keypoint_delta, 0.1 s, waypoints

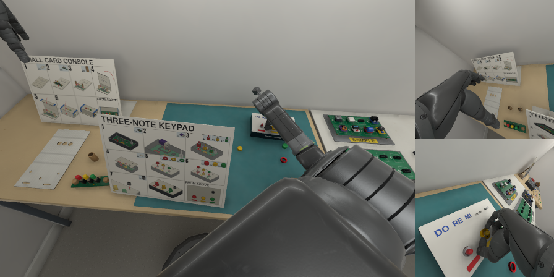R 304 607 519, 1 100 1, 96 -1 28, 12, tips 18 28 107, 18 65 108, 6 45 63, -10 43 56, -22 41 51. L -400 177 387, 0 100 0, 57 0 -82, 96, tips 15 12 123, 21 -106 124, 4 -106 125, -13 -107 122, -28 -104 102. Base. Head -35 52. Camera 643, 0 80 61, 100 0 0

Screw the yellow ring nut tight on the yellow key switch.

R502500499507501481491501520t499496500i500502500m500499501r500500500l501500500 L500500500501499499501500499 B500500500 E501500
